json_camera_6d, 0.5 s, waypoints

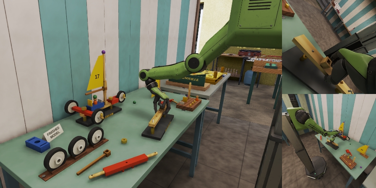R 108 100 1035, -13 99 5, 94 14 -32, 28, tips 13 27 124, 23 70 125, 6 70 125, -10 43 56. Base. Camera 493, 3 -95 -31
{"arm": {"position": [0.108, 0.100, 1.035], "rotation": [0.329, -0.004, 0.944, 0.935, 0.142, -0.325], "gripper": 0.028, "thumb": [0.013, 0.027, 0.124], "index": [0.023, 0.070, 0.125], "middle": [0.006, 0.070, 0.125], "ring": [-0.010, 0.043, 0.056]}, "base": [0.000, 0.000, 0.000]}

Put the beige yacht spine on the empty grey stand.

{"arm": {"position": [0.107, 0.112, 1.039], "rotation": [0.331, -0.006, 0.943, 0.934, 0.144, -0.327], "gripper": 0.013, "thumb": [0.013, 0.032, 0.123], "index": [0.023, 0.068, 0.125], "middle": [0.006, 0.067, 0.124], "ring": [-0.010, 0.043, 0.057]}, "base": [-0.001, 0.000, -0.001]}
